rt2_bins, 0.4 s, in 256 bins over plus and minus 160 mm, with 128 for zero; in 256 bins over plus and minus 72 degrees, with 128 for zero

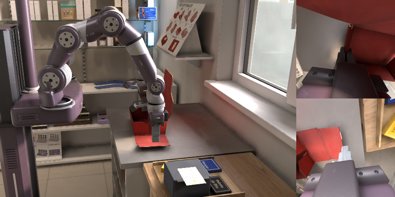R 432 -266 61, 1 0 -100, -5 -100 0, 0. L 452 89 61, 4 0 -100, -5 -100 0, 9. Base. Camera 177 -1361 598, 19 93 -31, 98 -20 1

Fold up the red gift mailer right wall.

0 127 119 119 129 128 128 255 128 128 128 128 128 128 236 128 128 128
